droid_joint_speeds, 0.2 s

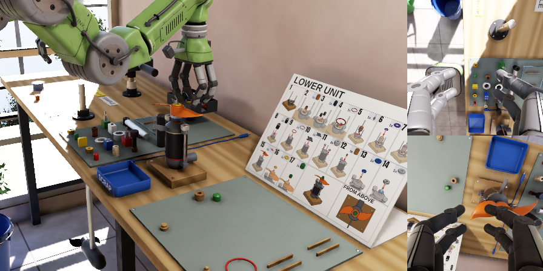R joints -19 43 -11 85 109 160 25, 578 -27 228, 0 -1 -100, -23 97 -1, 30, tips 19 -23 146, 18 23 147, -18 22 146, -18 -23 147. L joints 40 -15 80 47 121 146 -98, 405 467 245, 0 1 -100, 100 0 0, 63, tips 18 40 147, 18 -39 147, -18 -39 147, -18 39 147. Torso joints 838. Base. Camera 20 -906 555, 52 77 -38, 84 -55 4

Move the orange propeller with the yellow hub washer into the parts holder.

[-0.36, 0.07, -0.08, -0.28, 0.77, -0.90, 0.84, 0.76, 0.000, 0.000, 0.000, 0.000, 0.000, 0.000, 0.000, 0.000, 0.000, 0.000, 0.000, 0.000, -0.01, -0.01, 0.01, 0.00, -0.01, 0.00, 0.00, 0.49, 0.000, 0.000, 0.000, 0.000, 0.000, 0.000, 0.000, 0.000, 0.000, 0.000, 0.000, 0.000, 0.000, 0.000, 0.000, 0.00]
